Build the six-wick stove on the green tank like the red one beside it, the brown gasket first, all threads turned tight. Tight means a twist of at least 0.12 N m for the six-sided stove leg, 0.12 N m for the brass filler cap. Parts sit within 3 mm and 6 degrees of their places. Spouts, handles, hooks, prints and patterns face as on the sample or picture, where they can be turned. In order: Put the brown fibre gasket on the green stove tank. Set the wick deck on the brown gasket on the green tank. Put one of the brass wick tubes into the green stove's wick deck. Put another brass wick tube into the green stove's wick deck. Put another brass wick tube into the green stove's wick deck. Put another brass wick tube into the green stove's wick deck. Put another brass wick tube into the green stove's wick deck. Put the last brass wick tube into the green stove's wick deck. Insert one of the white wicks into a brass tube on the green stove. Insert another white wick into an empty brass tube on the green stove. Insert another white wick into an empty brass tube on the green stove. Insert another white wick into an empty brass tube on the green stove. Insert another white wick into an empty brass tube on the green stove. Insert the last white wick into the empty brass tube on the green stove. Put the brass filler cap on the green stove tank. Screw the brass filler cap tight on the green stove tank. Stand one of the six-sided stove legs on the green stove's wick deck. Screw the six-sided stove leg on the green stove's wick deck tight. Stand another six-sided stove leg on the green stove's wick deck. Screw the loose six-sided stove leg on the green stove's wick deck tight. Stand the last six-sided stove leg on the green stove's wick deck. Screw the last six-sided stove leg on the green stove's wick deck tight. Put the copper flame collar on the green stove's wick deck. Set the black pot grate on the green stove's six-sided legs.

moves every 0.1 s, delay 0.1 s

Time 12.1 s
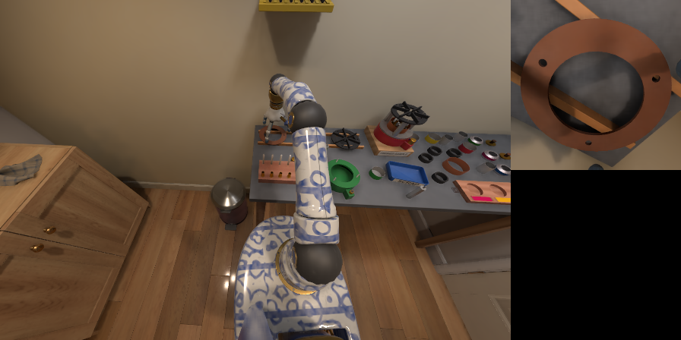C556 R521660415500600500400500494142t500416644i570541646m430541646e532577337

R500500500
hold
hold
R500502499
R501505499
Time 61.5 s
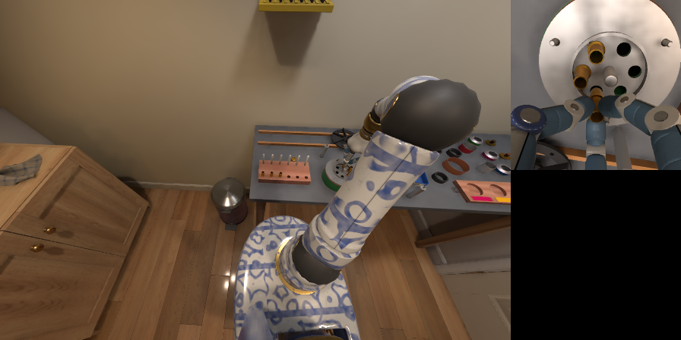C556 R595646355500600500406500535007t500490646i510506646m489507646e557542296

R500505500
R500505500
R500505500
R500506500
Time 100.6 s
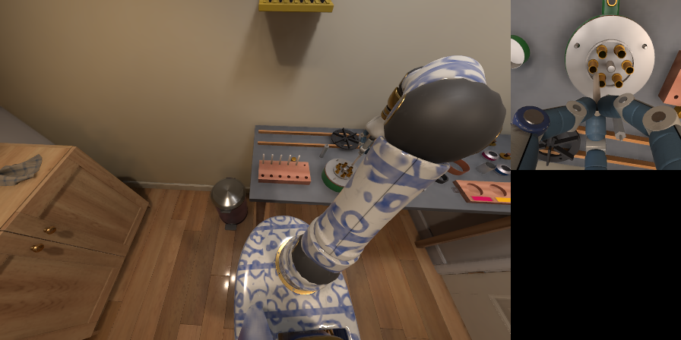C556 R599624350499600500406499535002t500492646i509505646m493504646e552538288

hold
hold
hold
R500501500
R501502500
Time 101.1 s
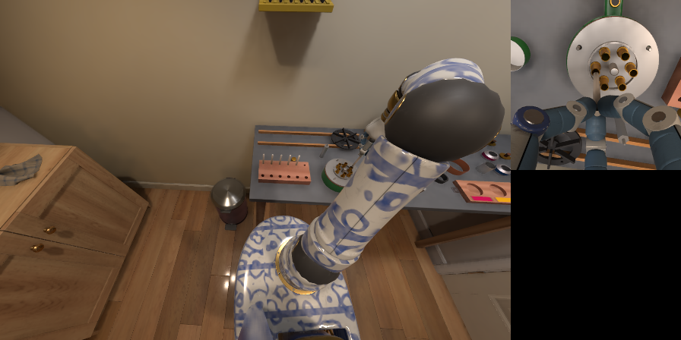C556 R600626351499600500406500535002t500492646i509505646m493504646e553538288

R501504500
R501505500
R500506500
R500505500
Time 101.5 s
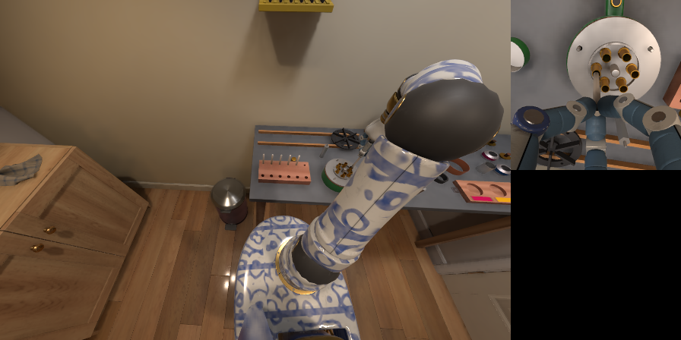C556 R600627350499600500406500535002t500492646i509505646m493504646e553538289

R500506500
R500507500
R500508500
R500509500
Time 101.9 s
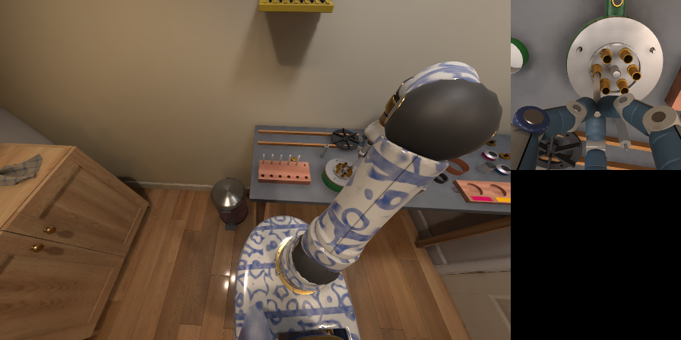C556 R600629351500600500406500535001t500492646i509505646m493504646e554538289

R500510500
R500500501
hold
R500499500
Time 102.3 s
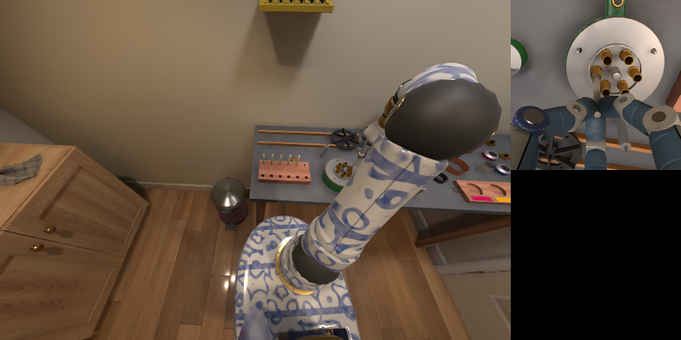C556 R600629351499600500406500535002t500492646i509505646m493504646e554538290

hold
hold
hold
hold
R500502500
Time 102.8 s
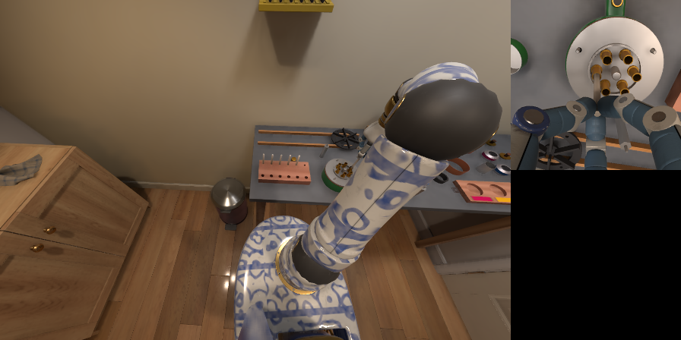C556 R600629350499600500406500535002t500492646i509505646m493504646e554538289

R500504500
R500505500
R500507500
R500509500
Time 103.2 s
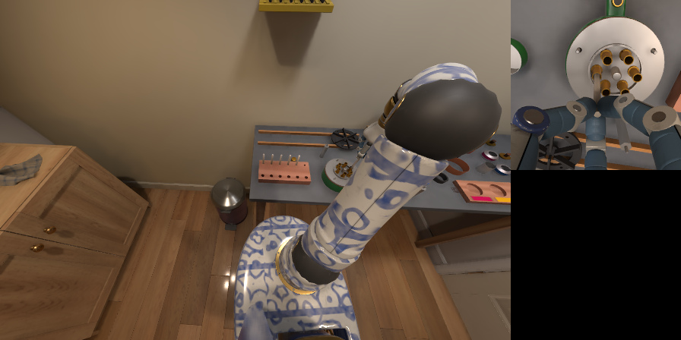C556 R600630351500600500406500535001t500492646i509505646m493504646e554538290

R500511500
R500512500
R500512500i482490488m517491489
R500512500
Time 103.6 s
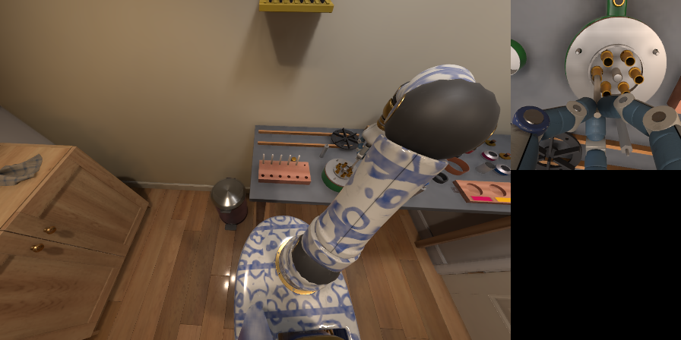C556 R600632351500600500406500535001t500492646i509505646m493504646e554539290

R500512500
R500512500
R499512500
R499512500
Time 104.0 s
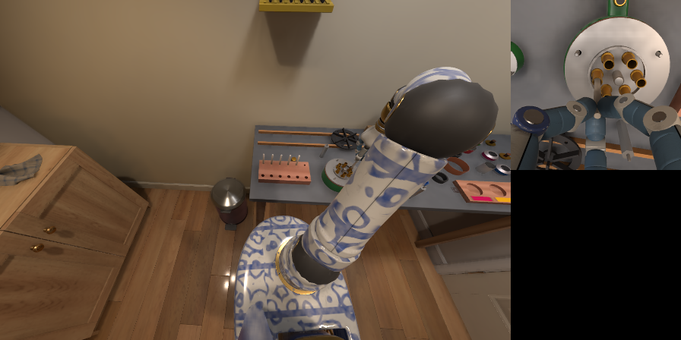C556 R600634351500600500406500535001t500492646i509505645m493504646e555539291

R500512500
R500512500
R500512500
R500512500
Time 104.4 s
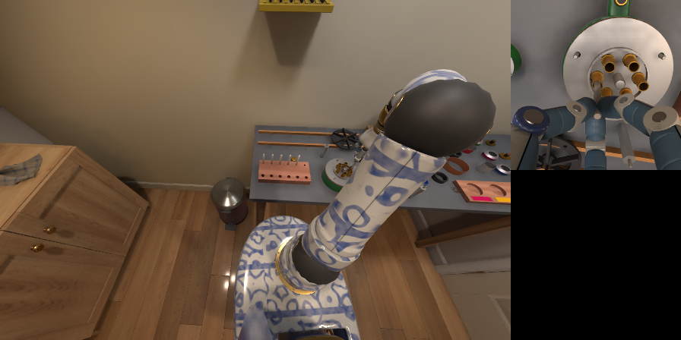C556 R600637351500600500406500535001t500492646i509505645m493504646e555540292

R500512500
R500511500
R499511500
R499512500
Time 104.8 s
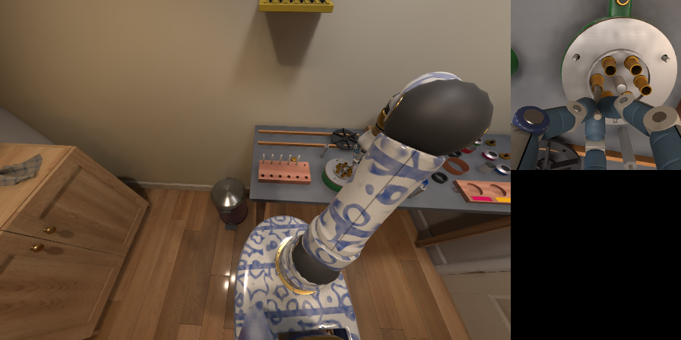C556 R600639351500600500406500535001t500492646i509505645m493503646e556540293

R500512500
R500511500t501512493i483489488m519495489
R499510500
R499508500i487490490m518493488
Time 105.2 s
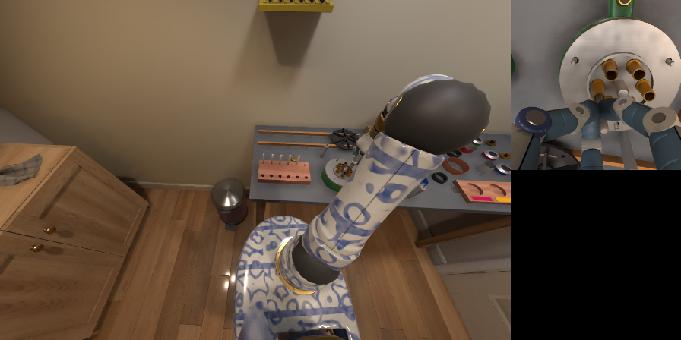C556 R600643350499600500406500535000t500496644i505505644m493500645e557541294

R500506500t500510495i487490491
R500504500t500500503i501498503m503501501
R500502500
Ri500497502m505500500
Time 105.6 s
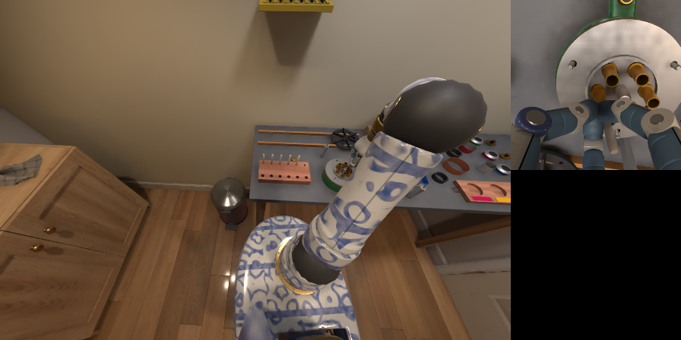C556 R600646350499600500406500535000t500495645i505505645m492502647e557541294

Rt500503498i496496497m508498496
Rt500505497i494495496m510497495
Rt500502498i497497497m507498496
Rt500496500i503500499m500502498
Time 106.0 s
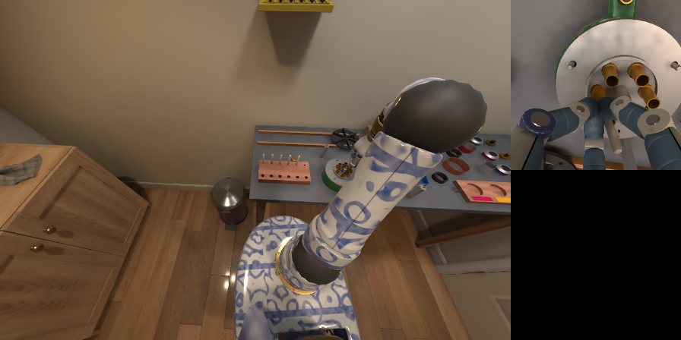C556 R600646350499600500406500535000t500494647i506505647m492503648e557541294

Rt500489500i508503500m494505499
Rt500489500i509504500m493506499
hold
hold
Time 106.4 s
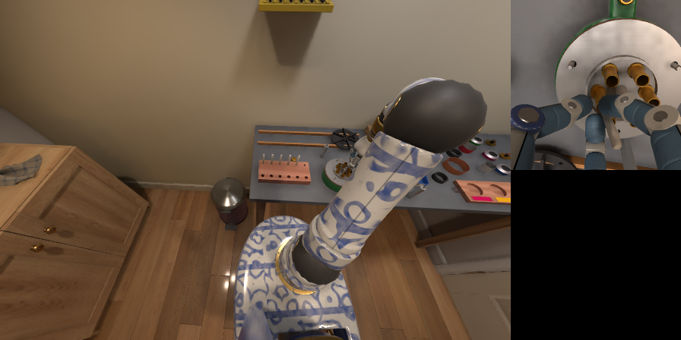C556 R600646350499600500406500535011t500486647i512507646m488506647e557541294

hold
hold
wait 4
R500497500
R500494500
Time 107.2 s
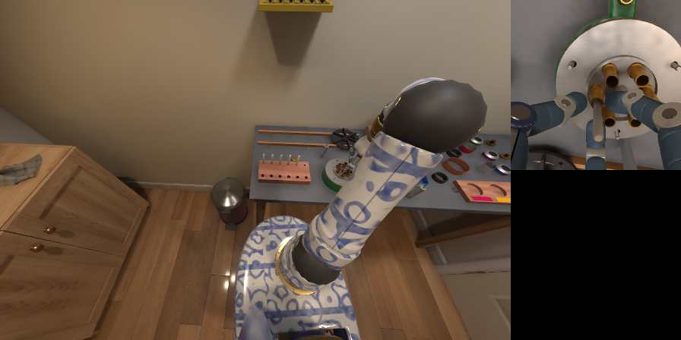C556 R600646350499600500406500535020t500482647i516509647m485509647e557541294

R500489500
R500485500
R500483500
R500483500
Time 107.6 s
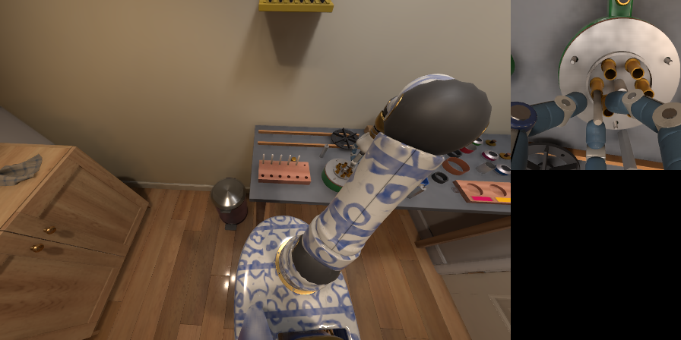C556 R600641350500600500406500535020t500482647i516509647m485509647e556540293

R500485500
R500489500
R500494500
hold
